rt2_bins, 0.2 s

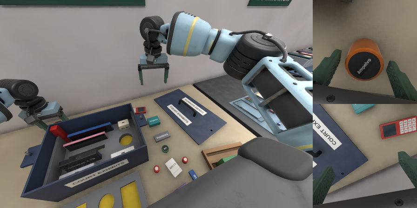R 608 -195 1042, 0 0 -100, 26 97 0, 104. L 642 282 894, 0 0 -100, 4 100 0, 75. Base. Head -23 43. Camera 194 -32 1306, 67 -29 -68, -39 -92 0

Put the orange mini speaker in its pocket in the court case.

0 128 128 128 128 128 128 15 128 128 128 129 128 128 147 128 128 128 128 128
